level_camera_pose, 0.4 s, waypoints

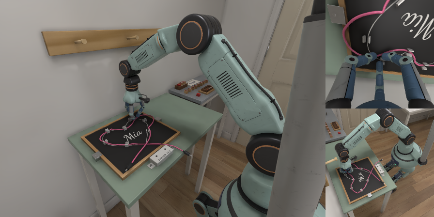R -134 443 684, 1 100 -1, -89 1 -45, 14, tips 0 -17 145, 13 7 145, -13 7 145. Base. Camera 1271, 2 50 87, 100 -3 0
R466611421501600499411501455014t500500500i500500500m500500500 B500500500

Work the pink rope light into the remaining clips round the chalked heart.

R465611417501600499451500413025t500496502i505503502m495503502
